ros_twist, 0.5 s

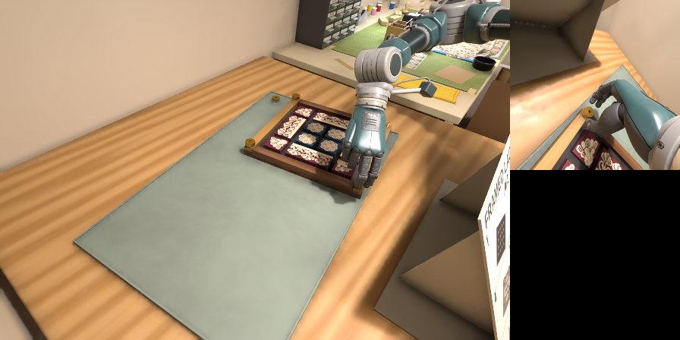R 417 -9 68, -1 4 -100, -11 99 4, 32, tips 15 24 124, 24 70 125, 6 70 125, -10 42 60, -21 40 55. Base. Camera 477 551 522, 23 -71 -66, -94 -34 3

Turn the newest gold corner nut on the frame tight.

twist: {linear: {x: 0.002, y: 0.004, z: 0.000}, angular: {x: 0.01, y: 0.00, z: 2.05}}
gripper: {position: 0.033}
thumb: {thumb_x: 0.000, thumb_y: 0.000, thumb_z: 0.000}
index: {index_x: 0.000, index_y: 0.000, index_z: 0.000}
middle: {middle_x: 0.000, middle_y: 0.000, middle_z: 0.000}
ring: {ring_x: 0.000, ring_y: -0.003, ring_z: 0.009}
little: {little_x: -0.001, little_y: -0.001, little_z: 0.005}
cmd_vel: {linear: {x: 0.000, y: 0.000}, angular: {z: 0.000}}
